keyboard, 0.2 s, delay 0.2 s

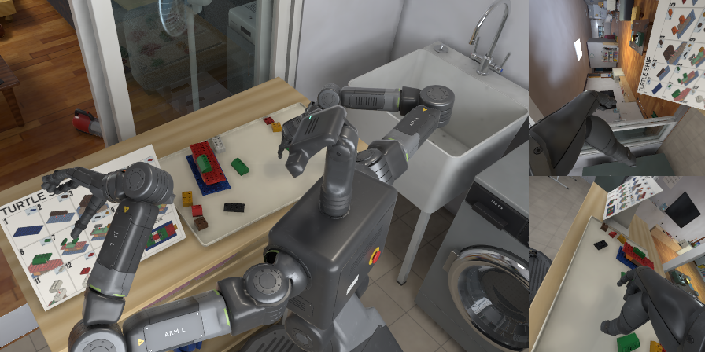R 138 1095 1177, 1 100 1, -96 1 -27, 51, tips 15 2 124, 15 92 125, 6 43 74, -10 40 66, -21 39 59. L -370 788 656, -71 62 -33, 52 15 -84, 96, tips 15 12 123, 21 -106 124, 4 -106 125, -13 -107 122, -28 -104 102. Base. Camera 1201, 3 72 70, 100 -4 0

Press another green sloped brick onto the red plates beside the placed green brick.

R> d47 f14 w3 q14
